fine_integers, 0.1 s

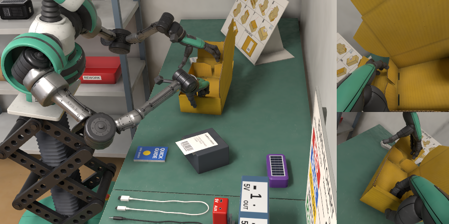R 535 39 54, 6 21 -98, 21 95 21, 16, tips 15 31 124, 23 61 124, 6 62 125, -10 41 59, -22 40 55. L 535 239 107, 8 1 -100, -97 -23 -8, 96, tips 15 28 113, 21 -122 114, 4 -129 109, -13 -122 112, -28 -116 94. Base. Camera 707 -1509 982, -15 84 -53, 99 13 -8
53538,3897,5411,3364,30718,3284,1551,1498,3117,12434,2316,6121,12449,626,6213,12485,-1012,4108,5896,-2206,3988,5466,53545,23864,10662,-24172,19107,-829,9600,1521,2841,11307,2102,-12168,11375,409,-12887,10927,-1260,-12249,11172,-2838,-11567,9363,0,0,0

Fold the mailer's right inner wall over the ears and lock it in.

53469,3899,5401,3291,30801,3169,2296,1499,2754,12435,2329,6487,12501,626,6612,12491,-1012,4109,6291,-2107,3889,5861,52854,26842,13373,-21042,22584,-1245,9600,1525,2221,11778,2106,-11039,12205,426,-12897,10929,-1260,-11019,12003,-2841,-10661,10106,3,-4,0
